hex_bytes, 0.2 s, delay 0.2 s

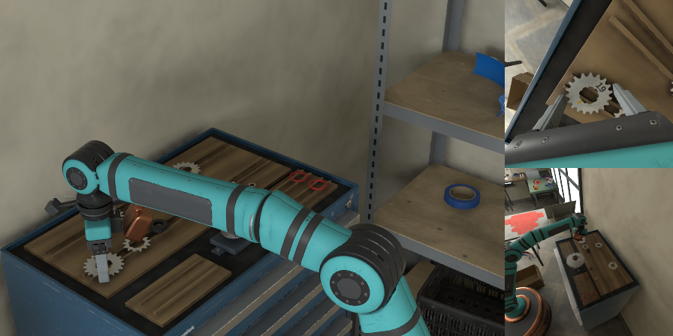R -311 1047 1351, 0 100 0, -19 0 98, 86. Camera 1073, 0 52 85, 100 1 0

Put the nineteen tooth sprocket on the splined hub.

800800800800800800371
